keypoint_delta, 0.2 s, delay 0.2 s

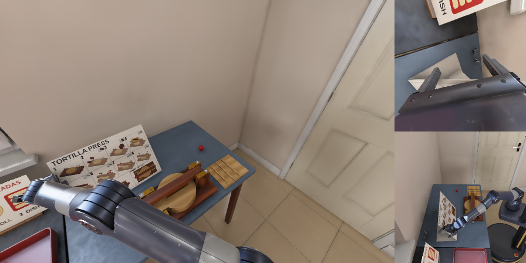R -605 632 391, -44 75 49, -50 -66 56, 105. Base. Camera 1566, 0 61 79, 100 0 0

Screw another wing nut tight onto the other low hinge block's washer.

R504500504498498502502504497 B500500500
